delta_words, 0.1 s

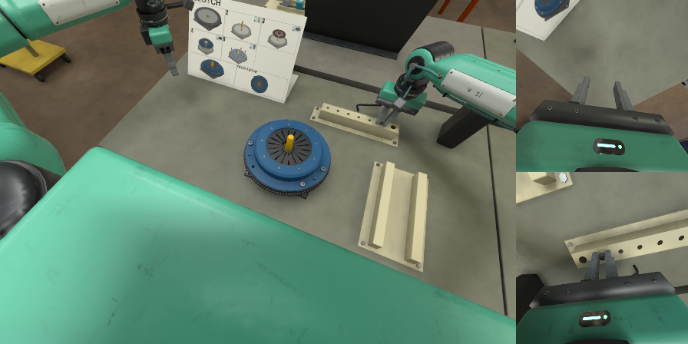R 400 526 468, -1 100 0, -89 -1 46, 12. L -256 414 586, 0 100 -1, 33 -1 -94, 46. Base. Camera 1403, 0 88 47, 100 0 0

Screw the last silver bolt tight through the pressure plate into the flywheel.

R up 3 tipaway 0 close 3 L right 0 tipaway 0 B500500500
